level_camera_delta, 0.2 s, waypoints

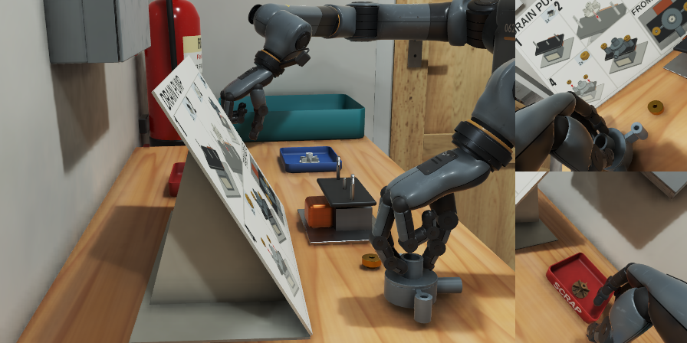R -34 250 1194, -1 100 0, -96 -1 -28, 14, tips 17 26 124, 25 68 125, 6 44 75, -13 40 67. L 174 285 646, -1 100 1, 100 1 5, 18, tips 17 -30 123, 25 -64 124, 6 -64 124, -14 -43 56. Camera 341, 0 27 96, 100 2 0

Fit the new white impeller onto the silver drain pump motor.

R549501535501501498499t500500500i500500500m500499500r500500499 L500500500500500500485t502484495i499509498m500508497r500500500
